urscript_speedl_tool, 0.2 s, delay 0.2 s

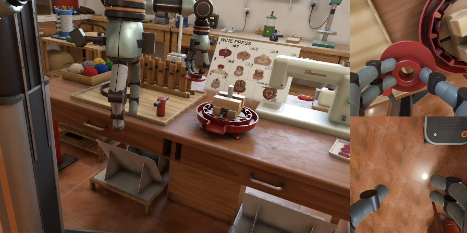R -72 191 426, -1 100 -9, 1 9 100, 54, tips 0 -36 145, 12 35 146, -12 35 146. L 105 281 1066, 0 100 0, 60 0 -80, 27, tips 0 22 145, 12 -23 146, -12 -22 146. Base. Camera 470, 3 41 91, 100 -8 0

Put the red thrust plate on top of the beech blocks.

speedl(in_tool([-0.001, -0.002, 0.001, 0.00, 0.00, 0.00]), a=5) # right
rq_move(144) # right
set_thumb([0.000, 0.000, 0.000]) # right
set_index([0.000, 0.000, 0.000]) # right
set_middle([0.000, 0.000, 0.000]) # right
speedl(in_tool([0.096, 0.225, -0.036, 0.00, 0.01, 0.04]), a=5) # left
rq_move(229) # left
set_thumb([0.000, 0.000, 0.000]) # left
set_index([0.000, 0.000, 0.000]) # left
set_middle([0.000, 0.000, 0.000]) # left
set_base([0.000, 0.000, 0.00])
